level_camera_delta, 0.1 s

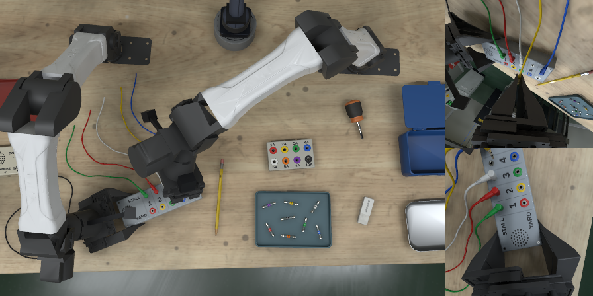R -192 981 21, 49 86 16, 34 -2 -94, 65. L -112 912 80, -16 83 -53, 90 34 27, 6. Camera 1000, 0 99 16, 100 0 0

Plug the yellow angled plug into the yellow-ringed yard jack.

R500500500500500500490 L496501483499519500494
